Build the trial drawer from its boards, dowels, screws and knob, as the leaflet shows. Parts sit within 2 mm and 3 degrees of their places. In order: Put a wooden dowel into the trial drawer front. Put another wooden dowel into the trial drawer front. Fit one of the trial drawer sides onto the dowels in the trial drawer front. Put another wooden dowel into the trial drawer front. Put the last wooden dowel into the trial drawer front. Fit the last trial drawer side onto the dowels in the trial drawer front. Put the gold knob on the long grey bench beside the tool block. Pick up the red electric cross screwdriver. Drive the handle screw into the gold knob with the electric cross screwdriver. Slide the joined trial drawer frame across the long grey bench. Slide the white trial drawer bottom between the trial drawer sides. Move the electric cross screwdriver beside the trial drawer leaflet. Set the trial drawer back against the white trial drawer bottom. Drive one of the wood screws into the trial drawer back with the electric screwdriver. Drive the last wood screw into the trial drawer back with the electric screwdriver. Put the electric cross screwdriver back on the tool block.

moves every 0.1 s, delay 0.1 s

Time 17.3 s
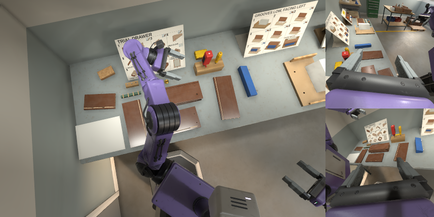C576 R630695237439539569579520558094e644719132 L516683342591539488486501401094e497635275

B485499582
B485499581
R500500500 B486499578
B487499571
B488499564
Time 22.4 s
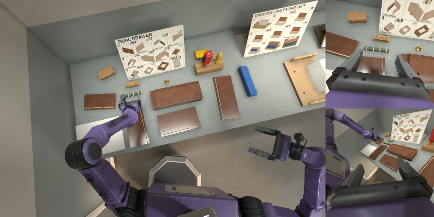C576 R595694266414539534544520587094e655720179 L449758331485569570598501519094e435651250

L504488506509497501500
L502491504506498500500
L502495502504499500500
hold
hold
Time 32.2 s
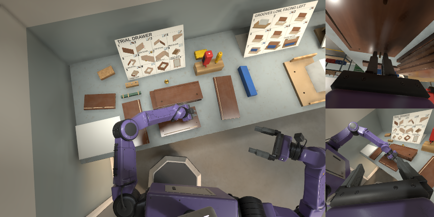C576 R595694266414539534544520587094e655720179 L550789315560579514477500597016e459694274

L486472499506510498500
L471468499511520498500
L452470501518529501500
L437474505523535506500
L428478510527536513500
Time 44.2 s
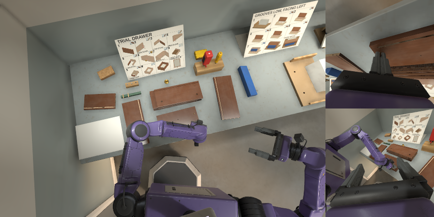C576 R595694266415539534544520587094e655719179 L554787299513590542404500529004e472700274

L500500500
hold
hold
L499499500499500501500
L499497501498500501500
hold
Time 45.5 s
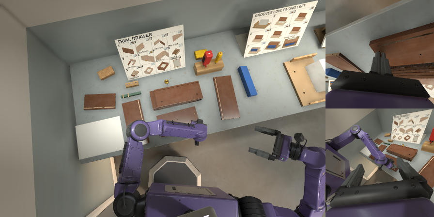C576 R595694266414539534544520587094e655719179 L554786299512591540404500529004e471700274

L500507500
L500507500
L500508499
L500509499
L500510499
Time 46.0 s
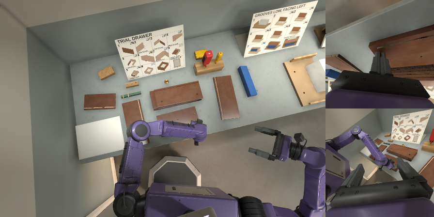C576 R595694266415539534544520587094e655719179 L554788299512591540404500529004e472701274

L499511499
L499512499
L500512499
L500500500499500500500
hold
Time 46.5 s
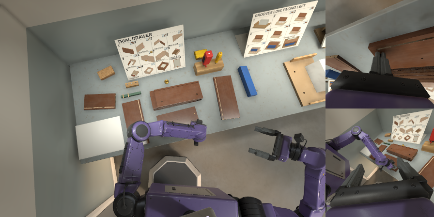C576 R595694266415539534544520587094e655719179 L554790299512590541404500529004e472702274

hold
hold
hold
hold
hold
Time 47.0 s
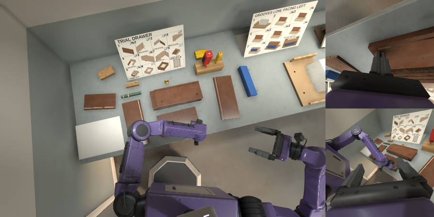C576 R595694266414539534544520587094e655719179 L554790299512591540404500529004e472702274

hold
hold
L499499499500500501512
L499499498
hold
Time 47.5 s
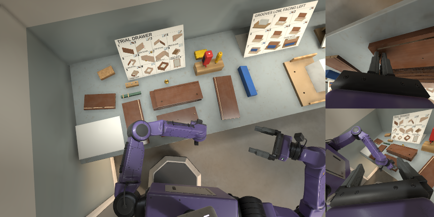C576 R595694266414539534544520587094e655719179 L554790299512591540404500529016e472702274

hold
L500498500
L500491500
L497482500499497500500
L489474501498488500500
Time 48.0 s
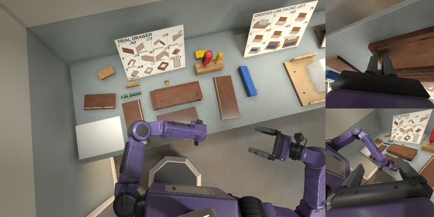C576 R595694266414539534544520587094e655719179 L554789299511591540404499529016e473701274

L477472503496475499500
L463478505495460499500
L452486506496447498500
L444492507498439496500e478498501
L442495507501436495500e477504501
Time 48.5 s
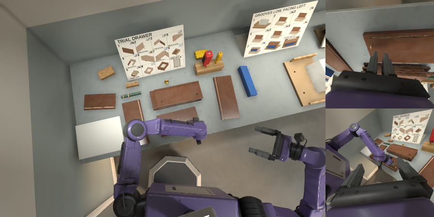C576 R595694266414539534544520587094e655719179 L544780300499593538400502494016e468695275

L440497507504435494500
L440498507506435494500
L440499507508435494500
L441499507509435493500
L442499507510436493500
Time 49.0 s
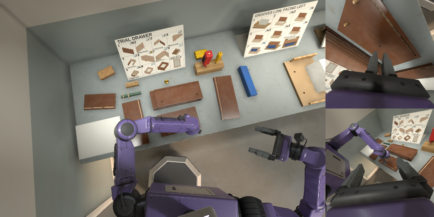C576 R595694266414539534544520587094e655719179 L522778302477592531440511421016e457697274

L442499506511436493500e463511493
L442499505511436494500
L443500505512436495500
L445500504512436496500
L446501503513436497500
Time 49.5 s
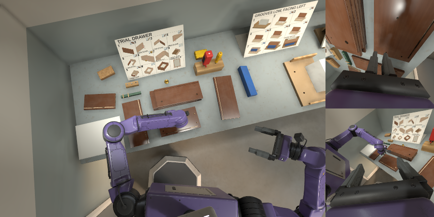C576 R595694266414539534544520587094e655719179 L499778304464592517523527406016e443700271

L448502500513437498500
L449504499514437499500
L451506498514437500500e469515483
L454509497515439501500e471518482
L459511496514444501500
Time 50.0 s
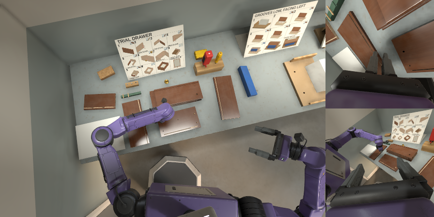C576 R595694266414539534544520587094e655719179 L479779304460592500585537463016e430704266

L466515496512454502500
L478521496508470501500
L488524498505484501500
L496519499
L498511500501498500500
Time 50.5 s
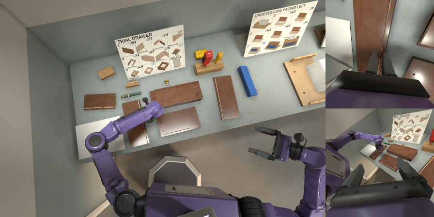C576 R595694266415539534544520587094e655719179 L467785303462592490589540521016e423711260

hold
hold
L500500500
hold
hold
L500507500
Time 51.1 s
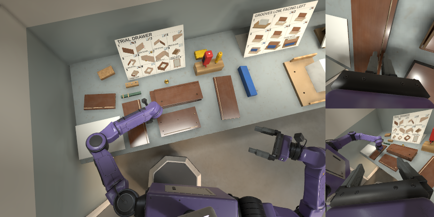C576 R595694266415539534544520587094e655719179 L466788303462592490589540523016e423712260

L499513500500499500500
L499516500
L499514500
L500509500
hold
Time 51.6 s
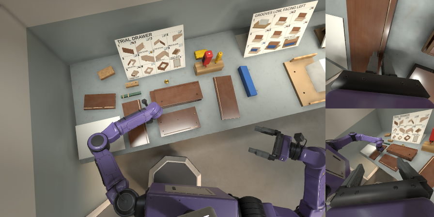C576 R595694266415539534544520587094e655719179 L466793303462592490589540523016e424714260

hold
hold
L500500500500500500484
hold
hold
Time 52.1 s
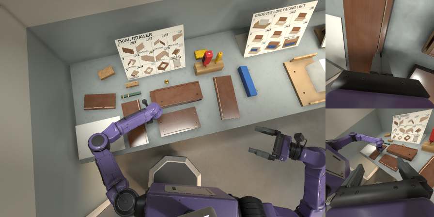C576 R595694266414539534544520587094e655719179 L466793303462592490589539523000e424715260

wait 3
L499497500500500500517
L499494500
hold
L500495500
hold
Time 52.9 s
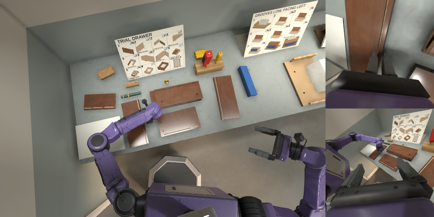C576 R595694266414539534544520587094e655719179 L466792303462592490589540523017e424714260

hold
hold
hold
L498504500
L497507500
L497509500
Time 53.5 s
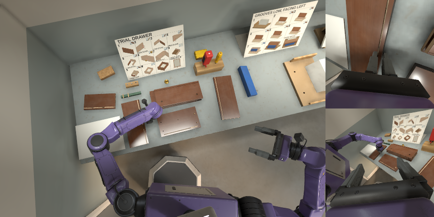C576 R595694266414539534544520587094e655719179 L466792303462592490589540523017e424714260

L498508500
hold
hold
hold
L499501500500501499483
hold
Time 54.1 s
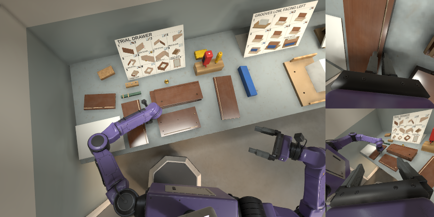C576 R595694266414539534544520587094e655719179 L465794303462592490589540523017e424715260

hold
L500502500500500500500
hold
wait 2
L500502497500501500500
L501503493500502500500
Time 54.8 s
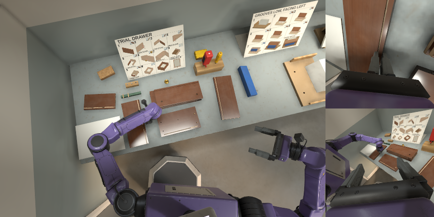C576 R595694266414539534544520587094e655719179 L465794303462592490589539523011e424715259

L504503482500506500500
L507503470499510500500
L508503461499512500500
L509503456499514500500
L509503454498514500500
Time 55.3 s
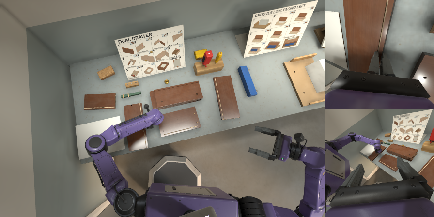C576 R595694266414539534544520587094e655719179 L467794295461592495591539515011e421715258

L510503454498514500500e491503492
L510503454498514500500
L510503454498514500500
L510503453498514500500
L509503453498514500500
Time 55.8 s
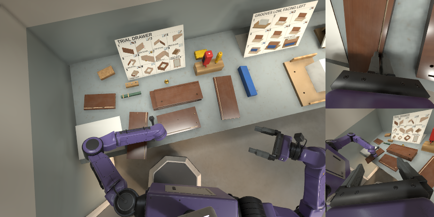C576 R595694266414539534544520587094e655719179 L472794278461592503592539497011e418715255

L509503456498513500500
L507503462498512500500
L505503473
L502503483
hold
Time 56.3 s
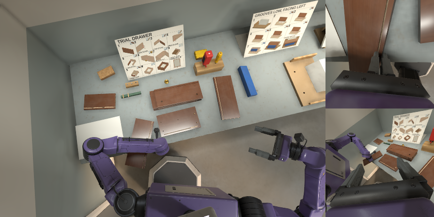C576 R595694266414539534544520587094e655719179 L476794264462592509590539483011e418715254

L500502495498501500510
L500499497498501500507
L500494498
L499484500499500500500
L499476500
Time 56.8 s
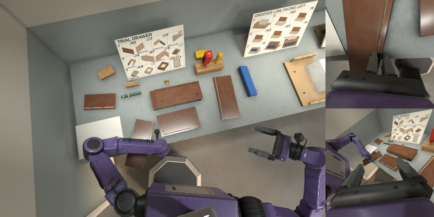C576 R595694266414539534544520587094e655719179 L476793262462592508590539481018e418715255

L500479500
hold
L500495500
hold
hold
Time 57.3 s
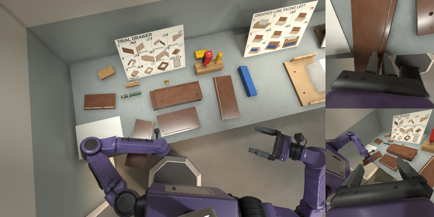C576 R595694266414539534544520587094e655719179 L476787262462592508590539481018e417712255

hold
R499512501493500492460 L500499502
R498525503485500484460 L501498505
R496543504476500471460 L501497507
R495556505469500462486 L500497507
R496566503468497453500 L500497507
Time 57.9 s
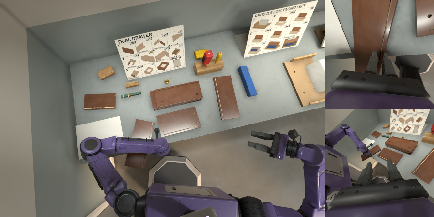C576 R594700267421554528547524585042e657713182 L476787263462592508590539481018e417711255

R497570501469494448500 L500498506
R498573499475489445500 L500498506
R497573498481484445500 L500498506
R494572498490478449500 L500497506
R489570499497473455500 L500497506
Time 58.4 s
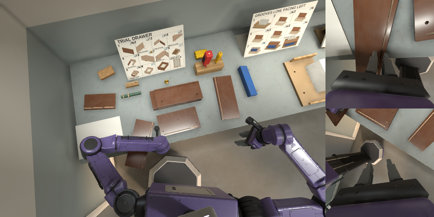C576 R593728268474596495555519581041e659686205 L476786266462592508590539481018e417710255

R481568500505469465500 L500497506
R474565501510466474500 L501497505
R465562503515465485500 L501497505
R457559504517466494500 L501497505e499502499
R449555504519468503500 L501497506
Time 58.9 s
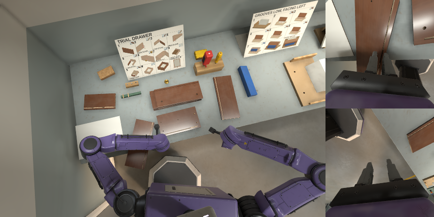C576 R586754268525597500523494597041e644673233 L476785268462592508590539481018e417710256

R442552502519470509500e476527538 L500498506
R437548501520472514500 L501498506
R433545499519474518500 L501498505
R430541498519476521500 L501497505
R428538496519478524500 L500497506
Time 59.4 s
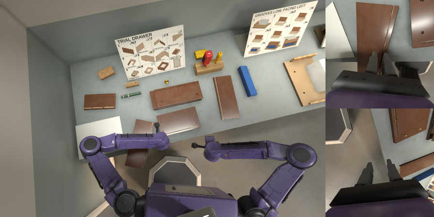C576 R565775269511594533486469594041e632682249 L476784270462592508590539481018e417710256

R426535493519479525500 L500497506
R425531491519479527500e481558514 L500497507
R424527488519478527500e482563508 L501497507
R424523486520477528500 L501498506
R423518484522475529500 L501498505
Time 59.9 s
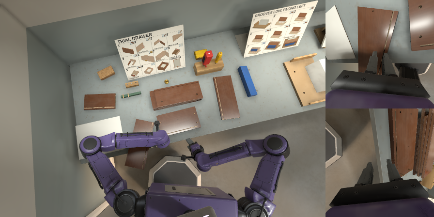C576 R536789266470580552475441577041e622702258 L476783273462592508590539481018e417709256

R422514481524472530500 L501498505
R422508477526468530500 L500497506
R423502473529465530500 L501497507
R426495470531461528500 L501496509
R431491469533458526500 L501496510
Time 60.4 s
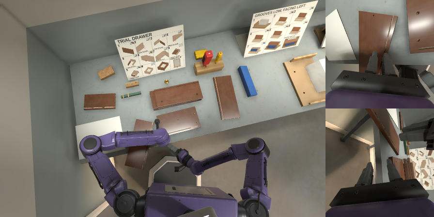C576 R505794259425542551482412545041e613726255 L476782275462592508590539481018e418708257

R440492471530461521500 L501496510
R450497477526466516500 L500496509
R460505486517477510500 L500497508
R469512495510487505500 L500497506
R481512500 L501498504
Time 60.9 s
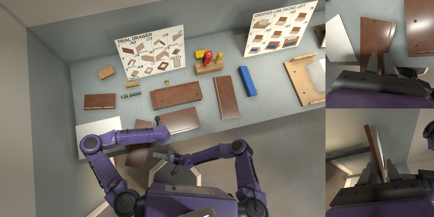C576 R482792248401502516499400503041e597735255 L477780279462592508590539481018e419707257

hold
R497503501
hold
hold
hold
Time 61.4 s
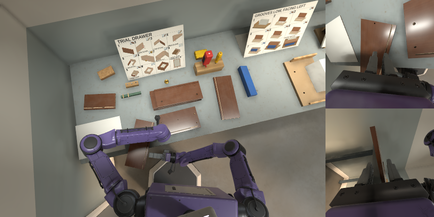C576 R477795248401500511500400500041e591737254 L477780280462592508590539481018e419707258

R491500502
R481500503
R472500505
R468500505e476506496
R468500505e476506495
R471500503
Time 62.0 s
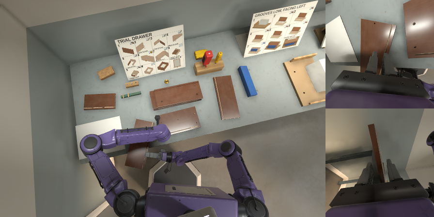C576 R470795249401499511500400500041e585738254 L477780280462592508590539481018e419707258

R480500503
hold
hold
hold
hold
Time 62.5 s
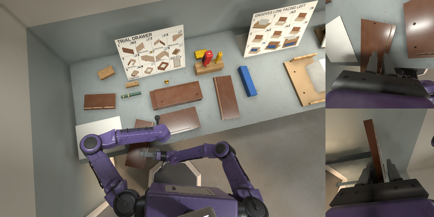C576 R462795250401500511500400500041e579739252 L477780280462592508590539481018e419707258

R500499499500500500460
hold
hold
hold
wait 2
R501488497 L507491502501503496482
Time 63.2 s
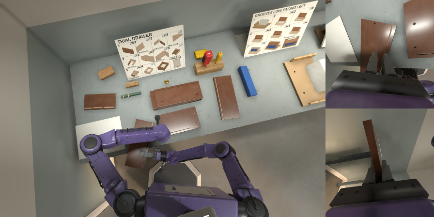C576 R462795250401500511500400500017e579739252 L477780280462592508590539481018e419707258

R503474495501501500500 L515481506501507492500
R511457497503507501500 L525468510501512487500
R520448503507513501500e542498502 L532460512501515484500
R533447516510519498500e552496500 L536455513502518481500
R544452529513522493500 L539452514503519480500
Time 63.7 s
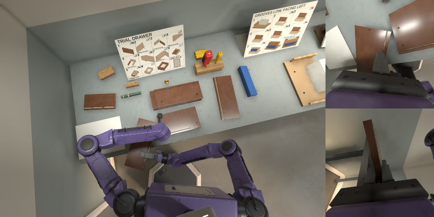C576 R466783249402500520500400497017e586737254 L484770283476596513592527470000e417705257

R552462540515522486500 L539451514504519480500
R557472546517521481500 L539450515505519480500
R560480548519519477500 L538450515506519480500
R562485548520518475500 L539450515507519480500e498499498
R563489546520518474500 L539449514508519481500
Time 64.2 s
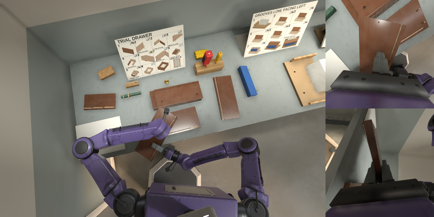C576 R486770265413512548476405479017e606729257 L499751289506597521585506448000e415701255

R564490544521517474500 L539449514509518481500
R565491542521517473500e529467498 L539449514510518481500
R565490540521517473500 L539449514510518481500
R565489537521517473500 L538448514511518481500
R565488535521516473500 L538447514512517481500
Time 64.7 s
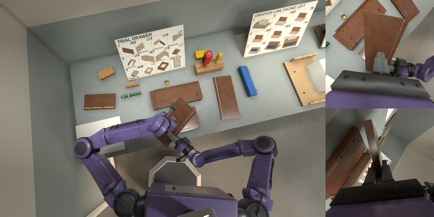C576 R511766282433522571439428465017e619714257 L514731295536589528569494428000e416701256

R565487534522516472500 L538447513513517481500
R564486532522516472500e520479491 L538447513514516482500
R564485531522515472500e520482489 L537446513515515482500
R563485529521515472500e519486488 L536448513515515482500
R562488527521514473500 L532457511514513484500
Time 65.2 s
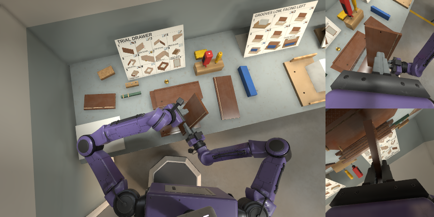C576 R535761295457519588412467465017e627705254 L529710300562572532550495414000e420701259

R557492524519512474500 L526471509511510487500
R541503517515509481500 L517490506508506491500
R525514511 L509506503
R511516505505503495500 L503511501
hold
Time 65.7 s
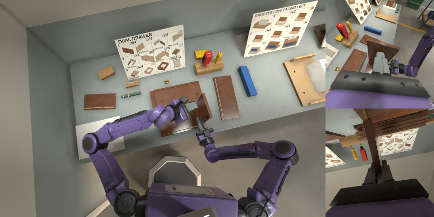C576 R553762303473509596404498473017e632702251 L537703304575558532540500408000e423704261

hold
hold
hold
hold
hold
L513499502
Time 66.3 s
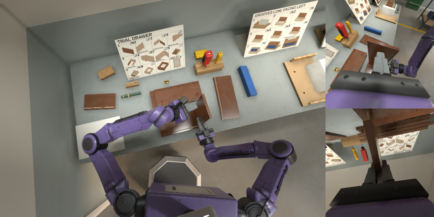C576 R553764303474509596403500474017e631704252 L537704304575558533540500408000e423705261

R500498499501501500500 L526499505
L540498508e537500521
R501498499501501500500 L546499510e540499521
R501499499 L539503508500500499500
R500500499 L528507505
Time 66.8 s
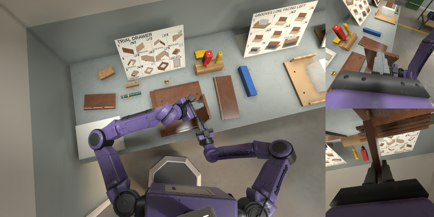C576 R553763303475508596403500475017e631704252 L547704306575558532540500408000e431705266

L515508502
hold
hold
hold
hold
